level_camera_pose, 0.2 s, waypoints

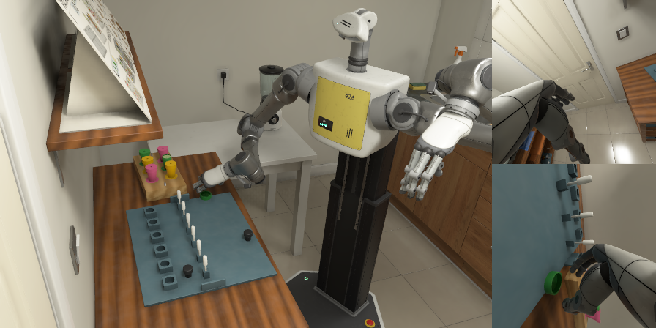R -145 974 1519, -36 70 62, -87 0 -50, 53, tips 13 16 134, 26 85 136, 7 85 135, -11 44 71. L 386 475 785, 0 100 0, 73 0 68, 104, tips 9 10 133, 25 -112 135, 7 -113 135, -11 -113 131. Base. Camera 1901, 1 49 87, 100 -2 0
R464744630464570562413500450053t500500500i500500500m500500500r500500500 L596619446500600500573500568104t500500500i500500500m500500500r500500500 B500500500

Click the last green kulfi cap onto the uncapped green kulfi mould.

R464743630464570562413500450071t496473499i491527499m500462447
